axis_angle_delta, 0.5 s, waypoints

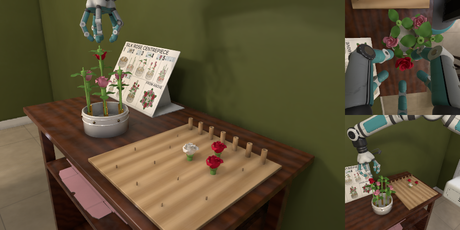R 584 397 326, -9 -20 -98, -57 81 -11, 64, tips 0 -41 145, 38 -12 145, 23 32 145, -24 32 145, -37 -12 145. Base. Camera 135 -471 418, 63 69 -37, 75 -66 3

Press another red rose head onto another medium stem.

position: 0.9 -11.7 0.7; rotation: -0.01 -0.22 -0.98 36.2; gripper: 7.1; thumb: 0.0 -0.3 0.1; index: 0.4 -0.2 0.1; middle: 0.3 0.3 0.1; ring: -0.2 0.3 0.1; little: -0.4 -0.2 0.1
base: 0.0 0.0 0.0
